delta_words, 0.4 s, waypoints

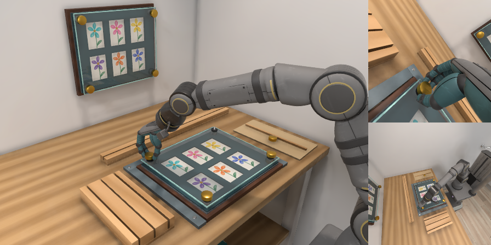R -83 457 701, 0 100 1, -82 0 57, 18, tips 13 23 104, 20 55 105, 5 54 105. Base. Camera 511, 1 45 89, 100 -2 0

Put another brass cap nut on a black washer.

R down 1 cw 24 close 15t502516495i499492497m500493497 B500499500
